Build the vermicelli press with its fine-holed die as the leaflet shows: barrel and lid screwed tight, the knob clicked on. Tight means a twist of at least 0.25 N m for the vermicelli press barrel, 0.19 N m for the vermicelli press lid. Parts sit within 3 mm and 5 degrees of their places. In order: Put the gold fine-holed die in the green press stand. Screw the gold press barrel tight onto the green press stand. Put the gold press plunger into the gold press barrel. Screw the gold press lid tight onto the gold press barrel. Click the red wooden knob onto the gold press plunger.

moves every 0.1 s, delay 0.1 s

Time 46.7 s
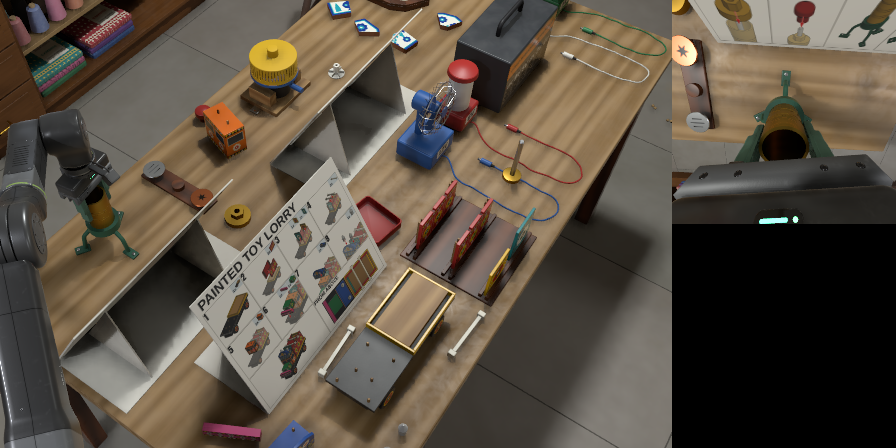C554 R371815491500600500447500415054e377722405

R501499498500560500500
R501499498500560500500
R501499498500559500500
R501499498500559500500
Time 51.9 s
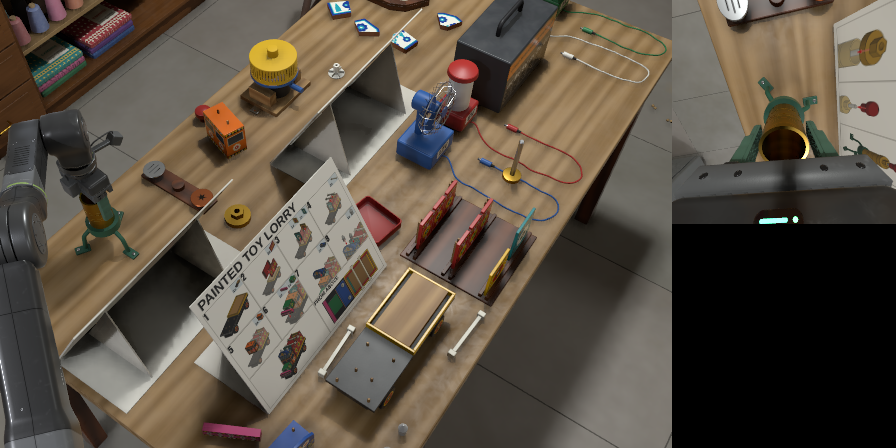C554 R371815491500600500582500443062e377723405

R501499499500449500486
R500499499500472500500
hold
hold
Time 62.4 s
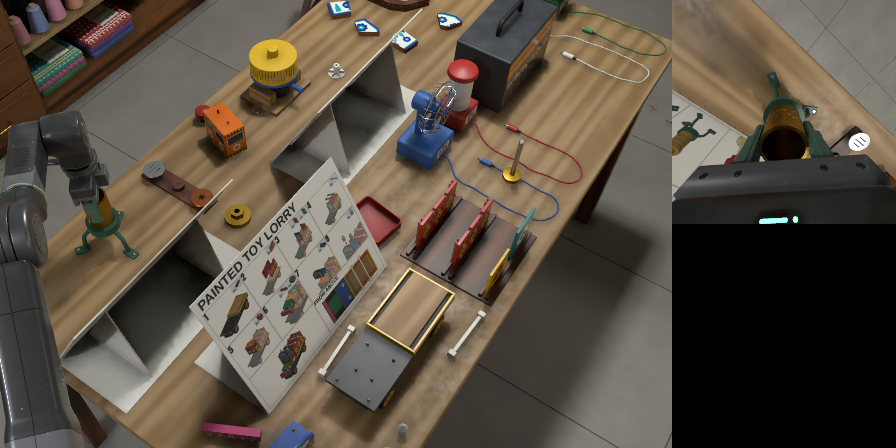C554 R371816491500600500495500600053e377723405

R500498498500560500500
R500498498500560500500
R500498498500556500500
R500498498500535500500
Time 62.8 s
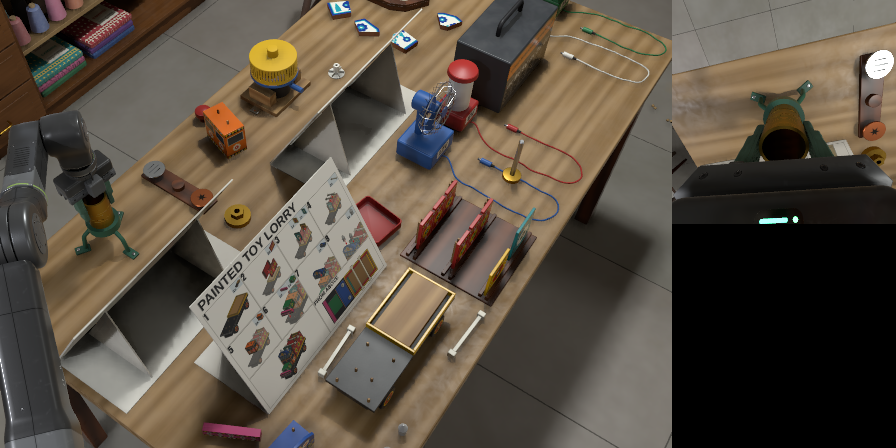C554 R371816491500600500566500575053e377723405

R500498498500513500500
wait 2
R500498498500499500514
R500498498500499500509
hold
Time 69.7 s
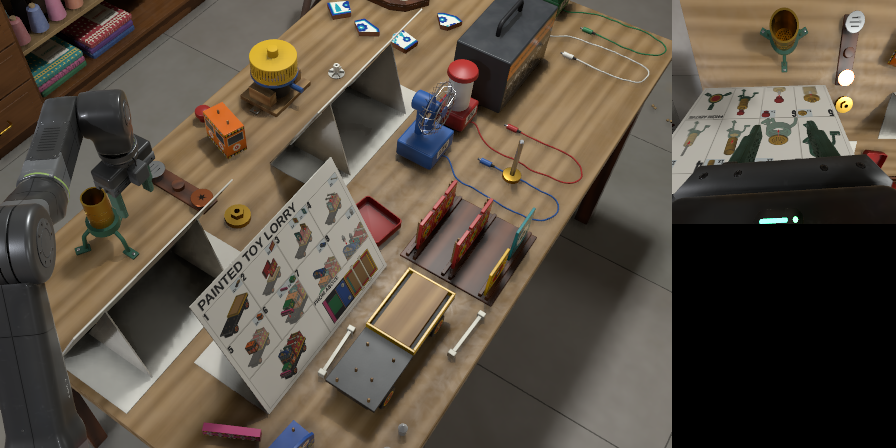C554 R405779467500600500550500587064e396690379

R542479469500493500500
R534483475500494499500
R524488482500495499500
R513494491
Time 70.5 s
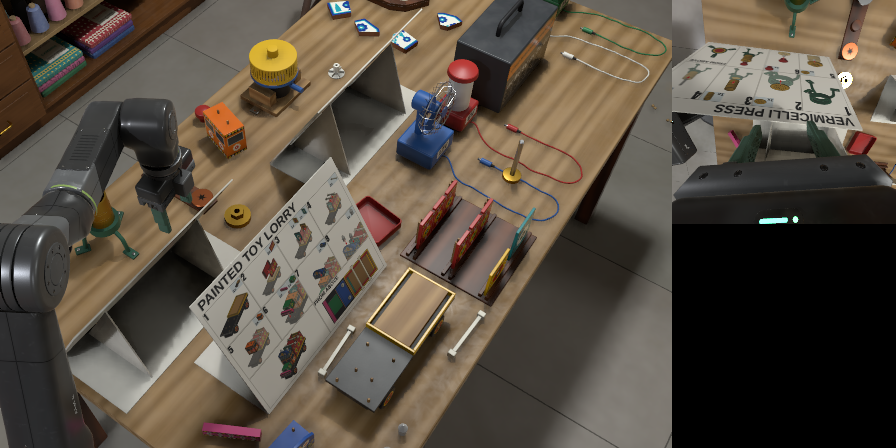C554 R426769452500600500539500592064e404682367

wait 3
R499500499
hold
R500499499
hold
B498498502
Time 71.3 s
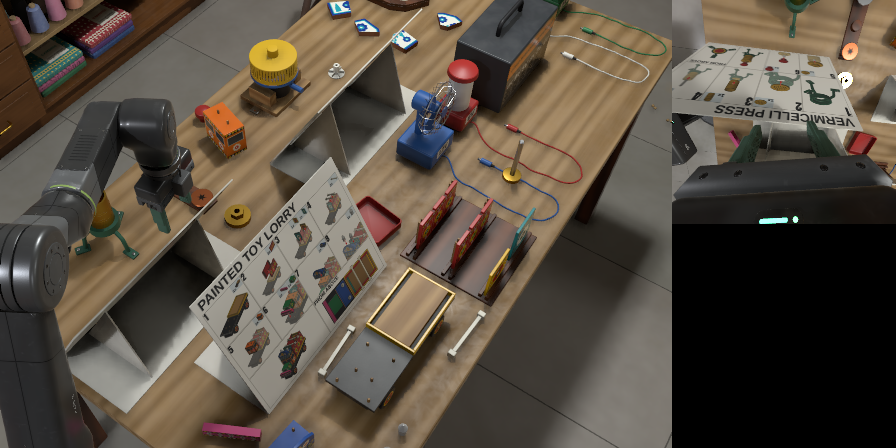C554 R426769452500600500539500592064e404682367

B493493506
B485486513
B477479520
B469471526
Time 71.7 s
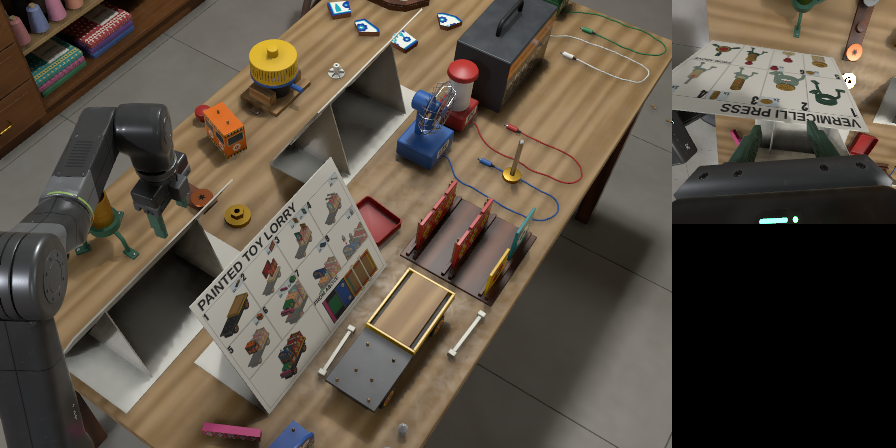C554 R424769448501600500537500593064e405682363

B463465531
B458460536
B455457540
B452454542
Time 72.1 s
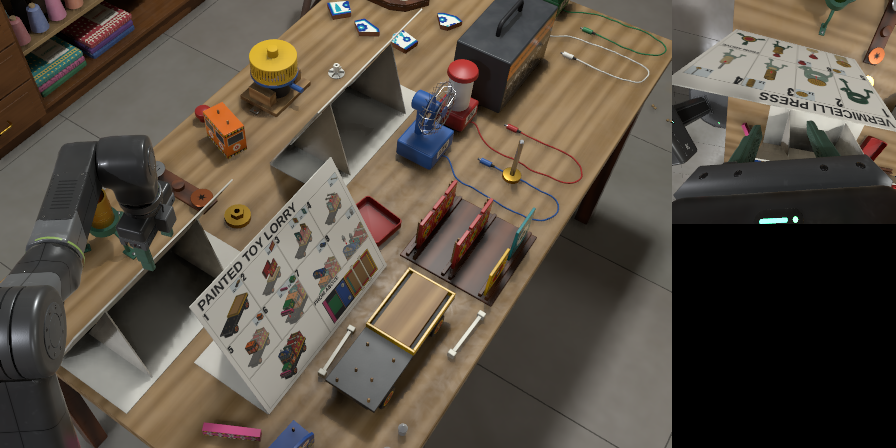C554 R420769430501600500527500596064e409682345

B451452543
B451452543
B453453542
B455456540
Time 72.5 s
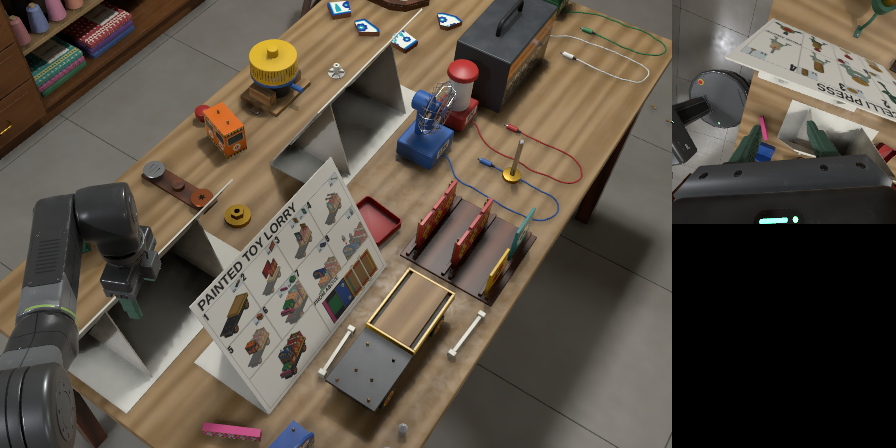C554 R418769409501600500517500599064e417682321

B459461536
B464466531
B470472526
B477478520
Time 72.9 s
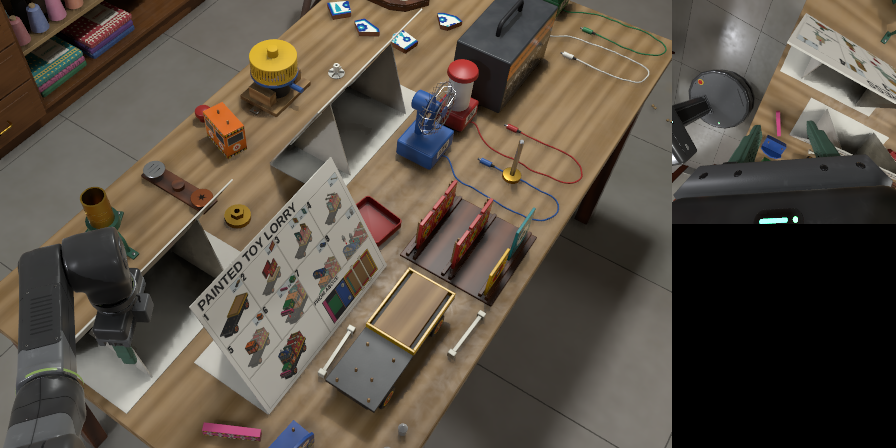C554 R418769387500600500505500600064e426682302

B485486513
B493493506
B498496504
B499491508
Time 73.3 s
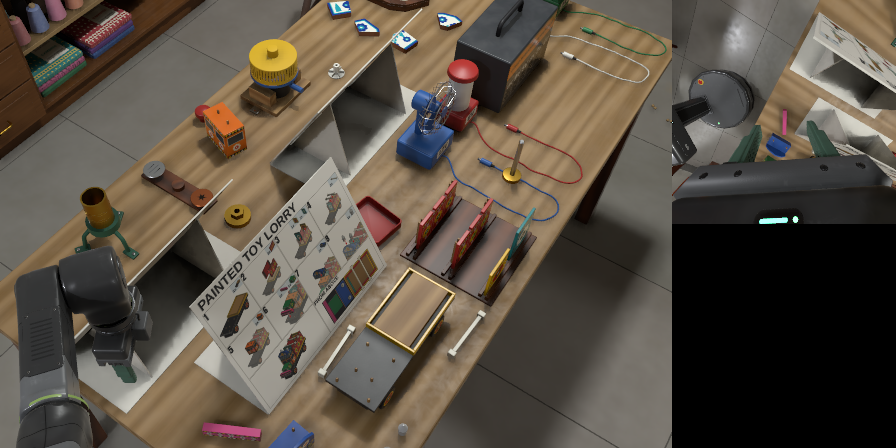C554 R418769381500600500501500600064e430682294

B498481514
B497471521
B496463527
B495456533
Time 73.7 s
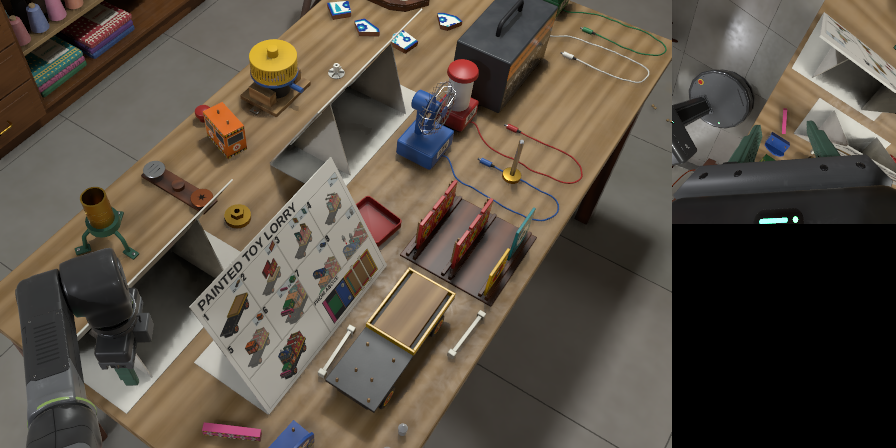C554 R419769380501600500498500600064e435682293

B494450538
B494444543
B494439546
B494435549
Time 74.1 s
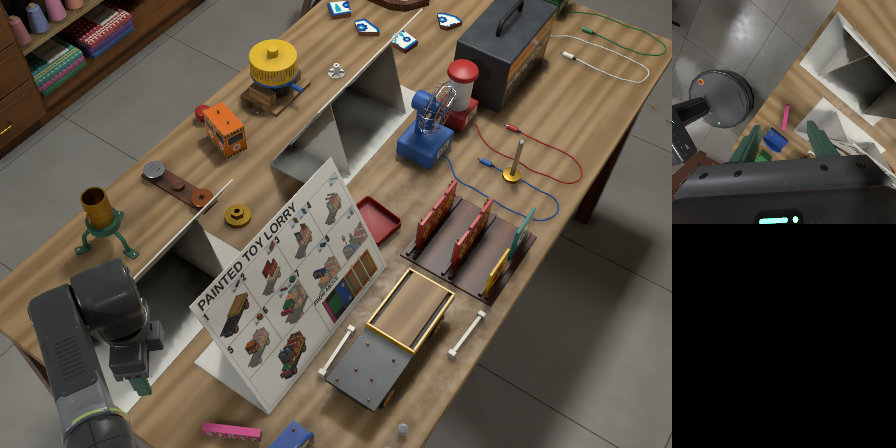C554 R424769375501600500485500599064e449682292

B493431552
B493429554
B493428554
B494429554
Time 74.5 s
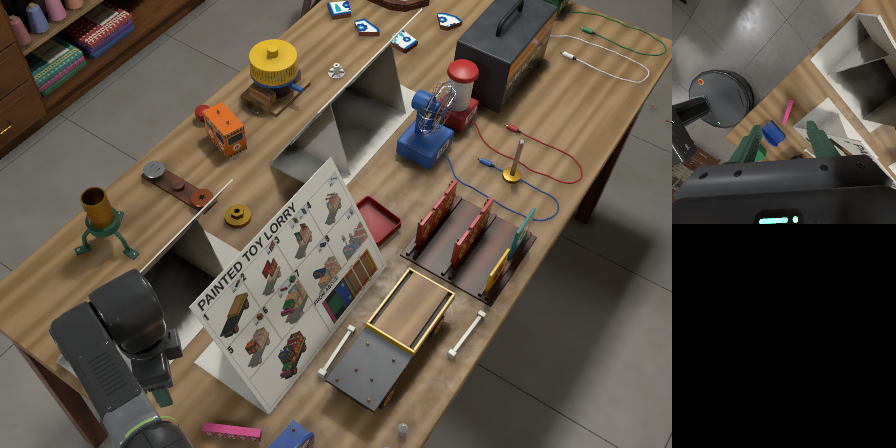C554 R431769371501600500472500596064e469682292

B494431553
B494433551
B494436548
B494441544
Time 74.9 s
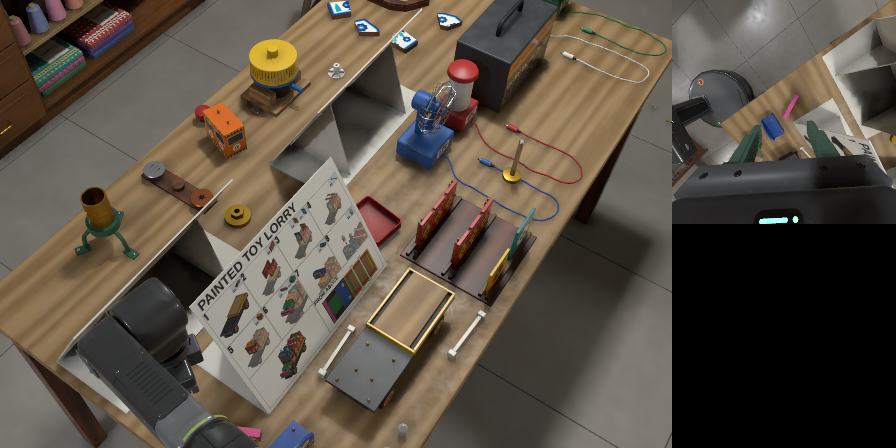C554 R440769368500600500455500590064e488682295

B494447540
B495454535
B496461530
B496468524
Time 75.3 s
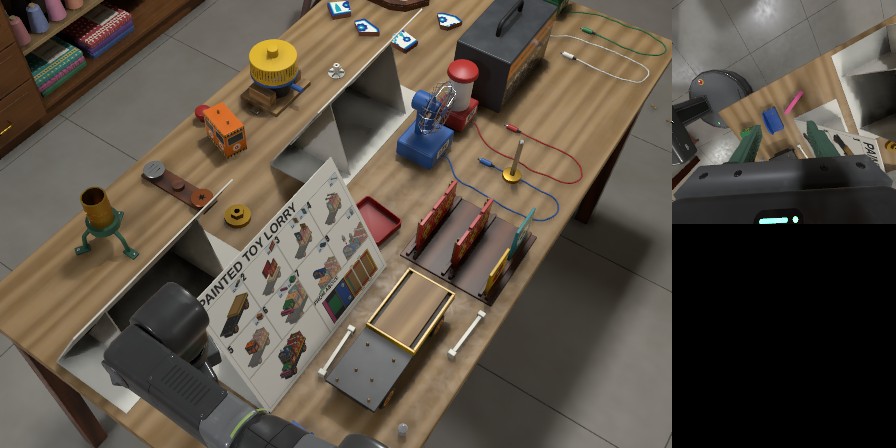C554 R446769366500600500446500584064e503682300

B497476518
B498486511
B500494504
B503495497
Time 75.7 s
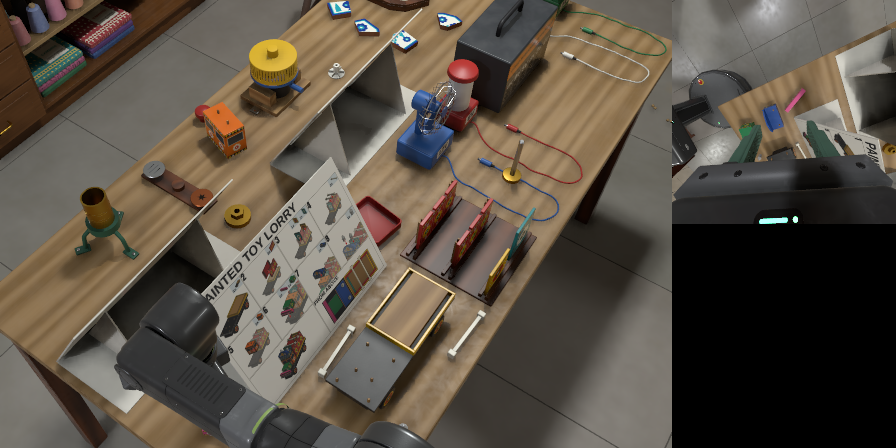C554 R449769366500600500442500581064e510682303

B507488489
B512478481
B517469474
B522462467
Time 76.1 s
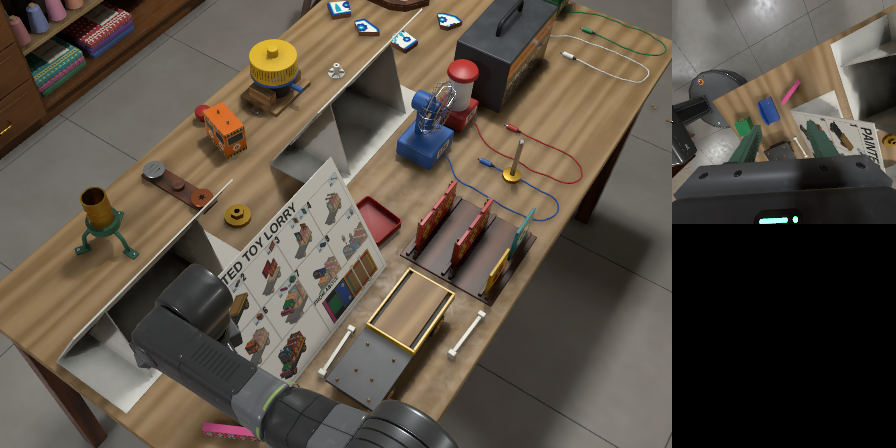C554 R455769377500600501445500583064e513682310

B525455461
B528449457
B530444453
B532441450
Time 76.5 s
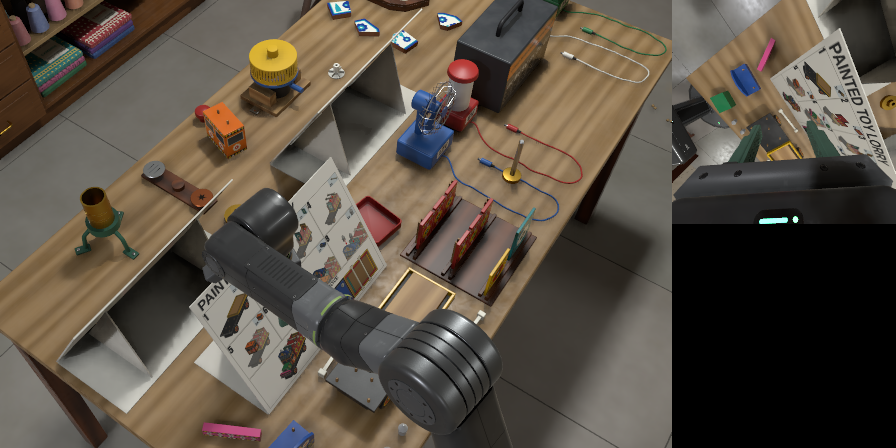C554 R477769410500600500455500589064e526682335

B533439448
B533439448
B532440449
B530443451
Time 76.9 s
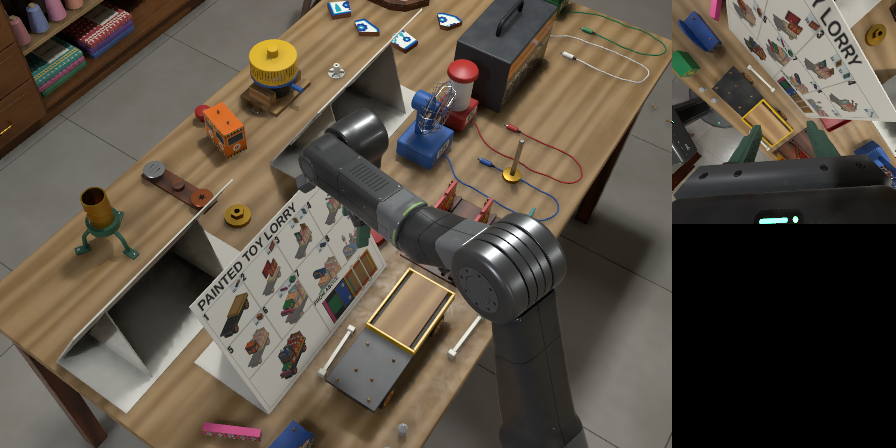C554 R511769450500600500469500595064e548682367

B528447455
B526453459
B523460465
B519467471
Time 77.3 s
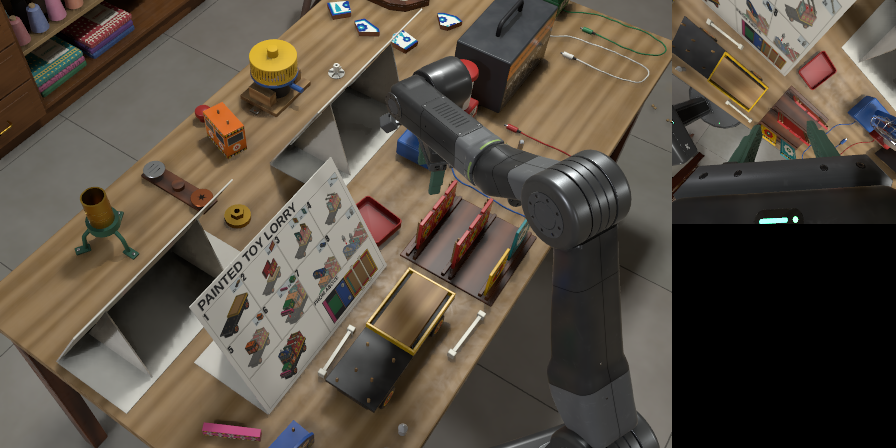C554 R545769478500600500482500598064e572682392

B514475479
B509484486
B504493494
hold
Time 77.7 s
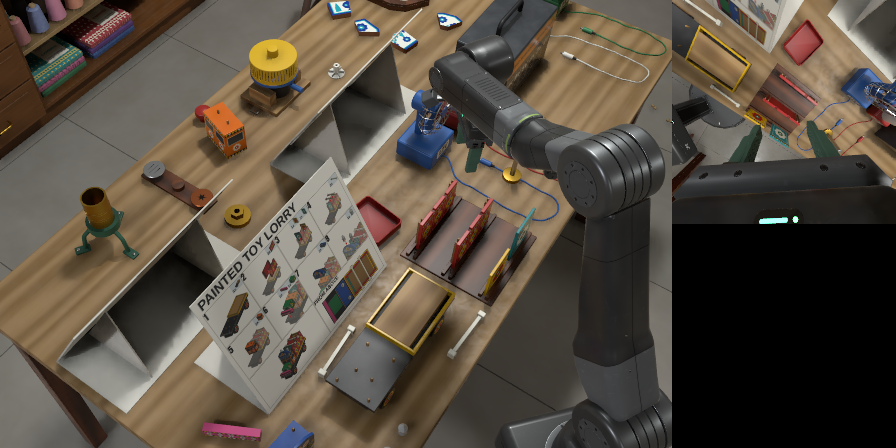C554 R561769489500600500488500599064e585682403

hold
hold
hold
hold
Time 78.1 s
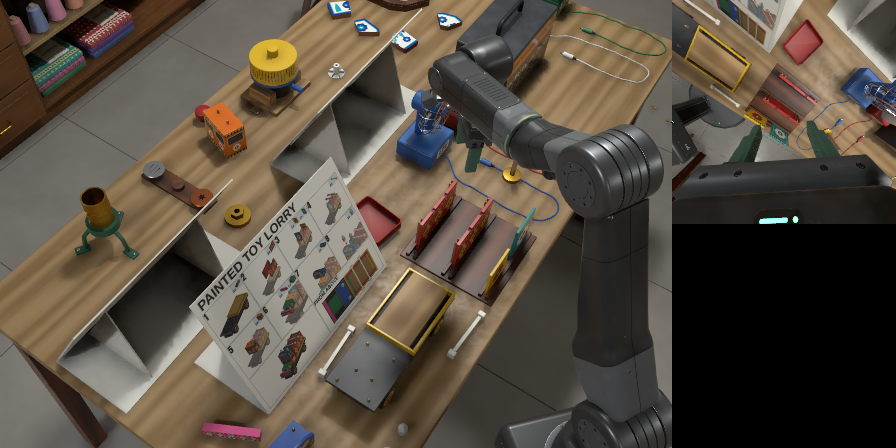C554 R560769489500600500487500599064e585682404

hold
R512506512500494500472
R524512526500488500500
R533518537500485500500
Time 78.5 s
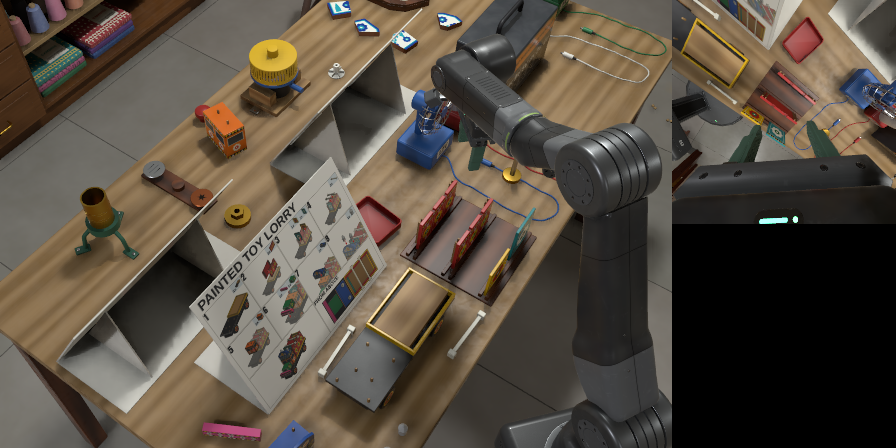C554 R564771492501600500482500598064e585682406

R535519540500483500500
R537519541500482500500
R537519541501482500500
R537520541501482500500
